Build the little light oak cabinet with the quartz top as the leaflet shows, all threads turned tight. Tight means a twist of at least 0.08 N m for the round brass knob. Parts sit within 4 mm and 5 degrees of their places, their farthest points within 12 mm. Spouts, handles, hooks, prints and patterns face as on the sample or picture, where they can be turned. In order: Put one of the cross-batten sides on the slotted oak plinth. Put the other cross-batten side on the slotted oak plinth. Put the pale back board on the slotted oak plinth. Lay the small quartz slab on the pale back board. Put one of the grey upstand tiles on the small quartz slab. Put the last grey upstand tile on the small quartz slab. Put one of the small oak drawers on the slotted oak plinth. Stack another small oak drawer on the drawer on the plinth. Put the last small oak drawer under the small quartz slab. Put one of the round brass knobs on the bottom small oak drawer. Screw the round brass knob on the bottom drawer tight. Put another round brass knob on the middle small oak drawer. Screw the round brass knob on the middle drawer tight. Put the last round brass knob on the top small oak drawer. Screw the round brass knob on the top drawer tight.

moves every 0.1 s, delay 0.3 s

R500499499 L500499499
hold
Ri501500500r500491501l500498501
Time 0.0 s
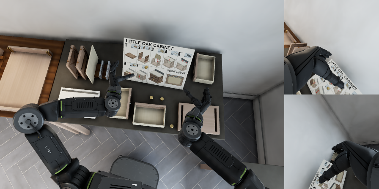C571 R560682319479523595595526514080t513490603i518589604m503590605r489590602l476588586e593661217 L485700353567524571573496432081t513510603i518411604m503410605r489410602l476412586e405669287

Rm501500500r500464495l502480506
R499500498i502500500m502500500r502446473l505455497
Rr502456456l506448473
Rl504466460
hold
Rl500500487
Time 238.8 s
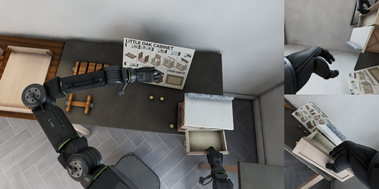C571 R590755262503594534508466594011t512524604i520547606m505549606r491536547l482535543e581734152 L518695343547571553412535531028t513481604i520441605m505440606r492466555l482467550e406677309

R505498506
R503499509501504500500
R501499513
R500499513t502514496i497493497m499492496
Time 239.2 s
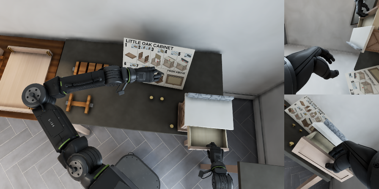C571 R592756267505594533515466593012t512524604i521547606m505549606r491536547l482535543e579737158 L518695343547571553412535531028t513481604i520441605m505440606r492466555l482467550e406677309

R499499509
R499498504
hold
hold
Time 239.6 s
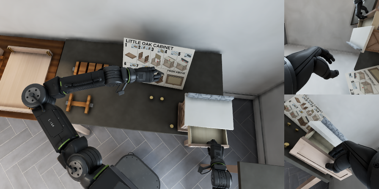C571 R593756270506594533518466592011t512523604i521546606m505549606r491536547l482535543e578740162 L518695343547571553412535531028t513481604i520441605m505440606r492466555l482467550e406677309

hold
hold
hold
R501499498
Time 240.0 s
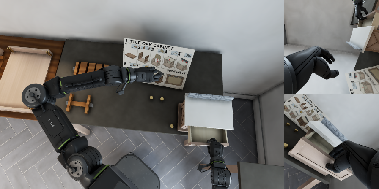C571 R593756272506594533518466592011t511523604i519546605m505549606r491536547l482535543e578740164 L518695343547571553412535531028t513481604i520441605m505440606r492466555l482467550e406677309

hold
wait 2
R499500506500497498500
R499501514500494497500
R498501524500492497500
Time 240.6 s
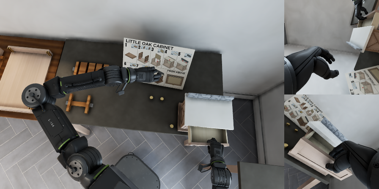C571 R593756272506594533518466592011t511523604i519546605m505549606r491536547l482535543e578740164 L518695343547571553412535531028t513481604i520441605m505440606r492466555l482467550e406677309

R498501528501493498500
R498500527
R499500522
R499498513
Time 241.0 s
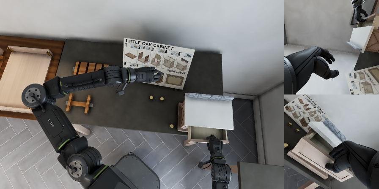C571 R593756278507594533511466593011t512523604i519546605m504548605r491536547l482535543e580740168 L518695343547571553412535531028t513481604i520441605m505440606r492466555l482467550e406677309

R499498506
hold
hold
R500499498
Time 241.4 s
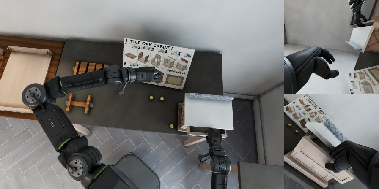C571 R593757285506594534509466594011t513523604i519547606m504547605r491536547l482535543e580740176 L518695343547571553412535531028t513481604i520441605m505440606r492466555l482467550e406677309

R500500498500500500500t501511497i499495498m500495498
Rt500504499i500498499m500498499
Rt500499500i500501500m500501500
Rt500498500i500501500m500501500
Rt500498500i500502500m500502500
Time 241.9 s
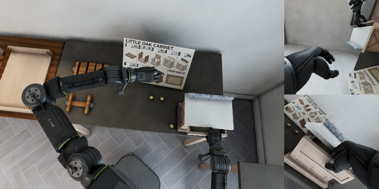C571 R592757285506594534509466594011t513523604i519547606m504547605r491536547l482535543e580740176 L518695343547571553412535531028t513481604i520441605m505440606r492466555l482467550e406677309

Rt500497500i500504500m500504500r500500501
R500499499t500494500i500509500m500509500l500500501
Rt500493500i500511500m500510500r501497503l500499503
Rt500495500r500499505
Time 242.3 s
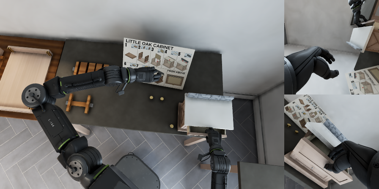C571 R592757285506594534509466594015t513521604i519548606m504549605r491536547l482535543e580740176 L518695343547571553412535531028t513481604i520441605m505440606r492466555l482467550e406677309

Rt500501500m501509501r500499503l501499504
Rt500504500m501508501r500500502l500500503
Rm501509501r500500502
R499497500t500503500m501509501
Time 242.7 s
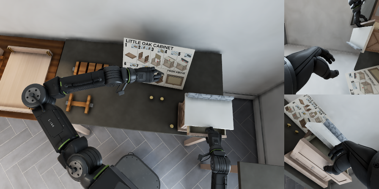C571 R592757285506594534509466594028t513515604i519557605m504554604r492534549l482534545e580740176 L518695342547571553412535531028t513481604i520441605m505440606r492466555l482467550e406677309

R499488499m501510501r500500502l500500501
R498480494m501510501r500500502
R498483480502500499500
R498494466505499499500m500507501
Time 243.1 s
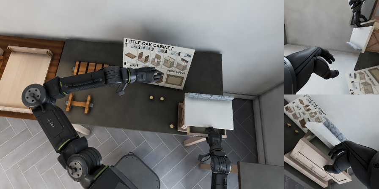C571 R593757285506594534509466593027t513518604i519560605m505556604r492534553l481534548e580740176 L518695342547571553412535531028t513481604i520441605m505440606r492466555l482467550e406677309

R501506467512499499500m499498500r500500501l501500501
R505513477518499499500m499495500
R508518488522499499500m500494500
R510520494524500499500l500499500
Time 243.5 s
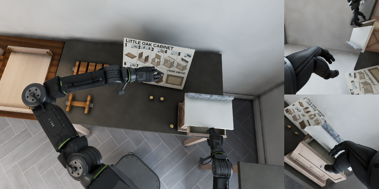C571 R592752280507593536509464593031t513519604i519560605m506566605r492534555l481534549e581739170 L518696343547571552412535531028t513481604i520441605m505440606r492466555l482467550e406677309

R509521496524500499500m500498500l500499500
R509520497524500499500
R510520495524501499500
R512520494524501499500
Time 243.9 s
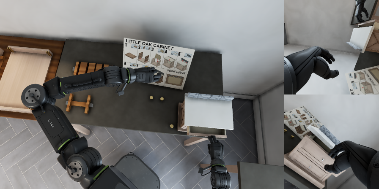C571 R594757275507582557507443582028t513519604i519560605m506560605r492534555l482533550e578738158 L518695342547571553412535531028t513481604i520441605m505440606r492466555l482467550e406677309

R511517499521500499500
R508512508517499499500
R505506521510499499500
R503502531
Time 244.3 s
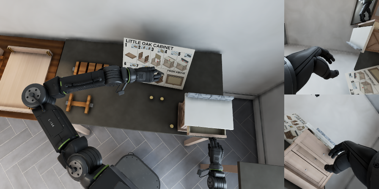C571 R597763275508566575507425565028t513519605i519560605m505560605r492534555l482533550e585732156 L518695343547571553412535531028t513481604i520441605m505440606r492466555l482467550e406677309

R503500535
R502499534
R502499526
R501499517
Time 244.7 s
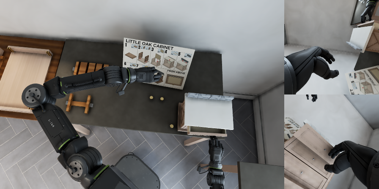C571 R600767280509550586505414550028t513519605i519559605m505559605r492534555l482533550e586733165 L518695342547571553412535531028t513481604i520441605m505440606r492466555l482467550e406677309

R501499508i501500500
hold
hold
Ri500502500m500501500
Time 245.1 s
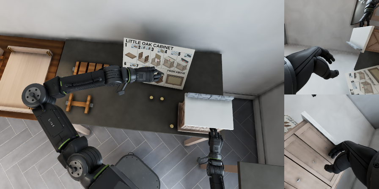C571 R601767290509550586505414550028t513519605i519559605m505559605r492534555l482533550e586735174 L518695343547571553412535531028t513481604i520441605m505440606r492466555l482467550e406677309

hold
R500499498m500502500
R499499490500500500500
R498499481
R497500472
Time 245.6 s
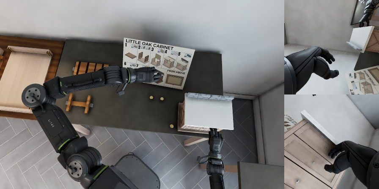C571 R601767291509550586505414550027t513519605i520559605m505559605r492534555l482533550e586735175 L518695342547571553412535531028t513481604i520441605m505440606r492466555l482467550e406677309

R496500471m500499500
R497499478i500499500
hold
hold
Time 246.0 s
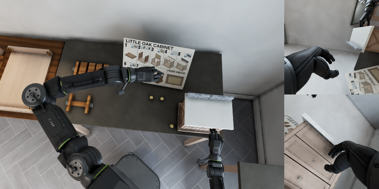C571 R601767287509550586505414550029t513519605i520560605m505561605r492534555l482533550e586734170 L518695343547571553412535531028t513481604i520441605m505440606r492466555l482467550e406677309

hold
hold
R496502502497500500500t500498500i500502500m500502500
R491505504492499500500
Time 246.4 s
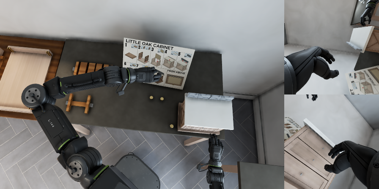C571 R600767281509550586505414550028t513519604i520559605m505559605r492534555l482533550e586734166 L518695342547571553412535531028t513481604i520441605m505440606r492466555l482467550e406677309

R485507508486499501500
R480508510482498501500
R475509509480498501500
R470510507479497501500
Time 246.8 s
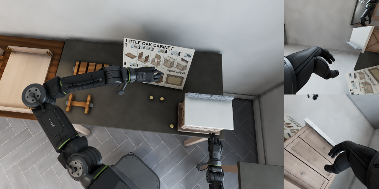C571 R599768282509553584505415553030t513518605i520561605m505561605r492534555l482533550e586734166 L518695343547571553412535531028t513481604i520441605m505440606r492466555l482467550e406677309

R465510503478497501500
R460511501478497501500e448537509
R454513499477498500500e446534512
R450516498477498500500e450528516
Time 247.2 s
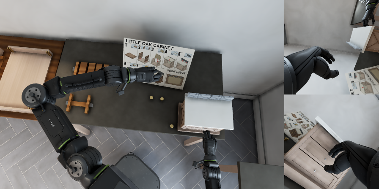C571 R591772285506571570505429571031t513517605i520561605m505561605r492534555l482533550e581738166 L518695343547571553412535531028t513481604i520441605m505440606r492466555l482467550e406677309

R446517500477498500500
R444518503478498501500
R443519510478498501500
R446520518478498501500e483505543
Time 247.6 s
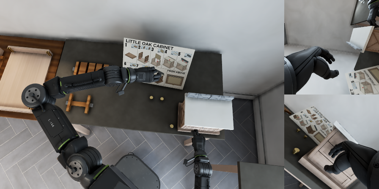C571 R576777285503587549503450587031t513517605i520561605m505561605r492534555l482533550e564750170 L518695343547571553412535531028t513481604i520441605m505440606r492466555l482467550e406677309

R455519530478498501500e504495556
R466517539479498501500e518486566
R481513540482498501500e516482565
R492508536487498501500
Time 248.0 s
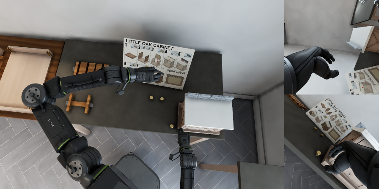C571 R557784287501597525501475597031t513517605i520561605m505561605r492534555l482533550e552755180 L518695343547571553412535531028t513481604i520441605m505440606r492466555l482467550e406677309

R498503522493499500500
R499500510
hold
hold
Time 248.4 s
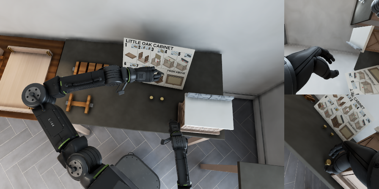C571 R548789300500600503499497600031t513517605i520561605m505561605r492534555l482533550e556750201 L518695343547571553412535531028t513481604i520441605m505440606r492466555l482467550e406677309

hold
R505508499500500501500
R510517499
R513523499
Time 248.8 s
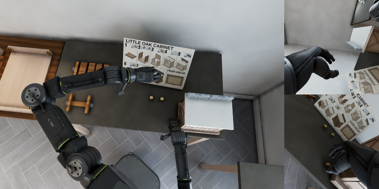C571 R548790303501600500499500600031t513517605i520561605m505561605r492534555l482533550e556749205 L518695343547571553412535531028t513481604i520441605m505440606r492466555l482467550e406677309

R512522498
R508515498
hold
hold
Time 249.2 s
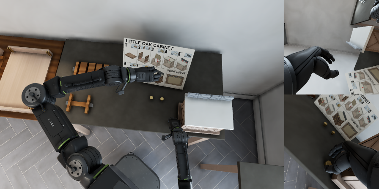C571 R550794303500600500498500600031t513517605i520561605m505561605r492534555l482533550e556748205 L518695343547571553412535531028t513481604i520441605m505440606r492466555l482467550e406677309

hold
Rt500503500i500498500m500497500
Rt500506500i500496500m500495500
Ri500496500m500495500
Rt500505500i500496500m500495500
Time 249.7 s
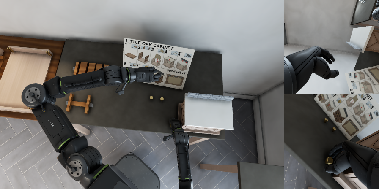C571 R552798303500600500499500600031t513517605i520561605m505561605r492534555l482533550e556748205 L518695343547571553412535531028t513481604i520441605m505440606r492466555l482467550e406677309

Rt500504500i500496500m500495500
Rt500504500i500496500m500495500
Rt500502500i500496500m500497500
Rt500499499i500496500m500500499
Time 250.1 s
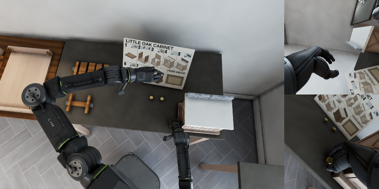C571 R552798303500600500499500600021t513523605i520557605m505556605r492534555l482533550e556748205 L518695343547571553412535531028t513481604i520441605m505440606r492466555l482467550e406677309

Ri500495500
R501500499t500505499i500499500m500497499
Rt501511498i499499499m500495499r500500499l500500499
Rt501512498r500500497l501500498
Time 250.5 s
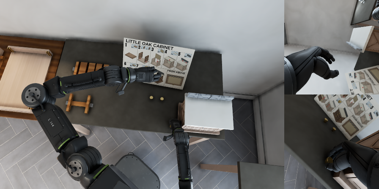C571 R552798303500600500499500600017t513523605i520553605m505554606r492534555l482533550e556748205 L518695343547571553412535531028t513481604i520441605m505440606r492466555l482467550e406677309

Ri499497499m500495499
Ri499496499m499494498l501500498
R499498498t501510497r500500498l500500498
R497489495r500500498
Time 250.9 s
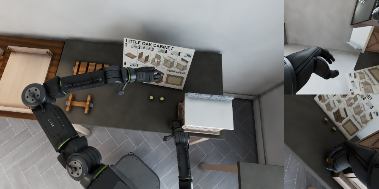C571 R552798303500600500499500600015t513525604i520553605m506553605r492534554l482533549e557748205 L518695343547571553412535531028t513481604i520441605m505440606r492466555l482467550e406677309

R494480491500499499500t501511497i500495498m500494497r500500498l500500498
R494472486503496496500t500511497m500493497r500500498
R495471481505492492500r500500498l500501498
R498474479508489488500t500513496m500493497r500500498
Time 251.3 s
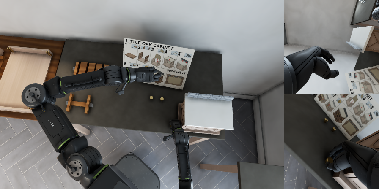C571 R552798303500600500499500600015t513525604i519553605m505553606r492534552l482533547e557748205 L518695343547571553412535531028t513481604i520441605m505440606r492466555l482467550e406677309

R500479479509487486500t500514496i499495499m500492497r500501498l500501498
R501482479509486486500
R501483480509486486500l500501499
R501483480509486486500r500501499
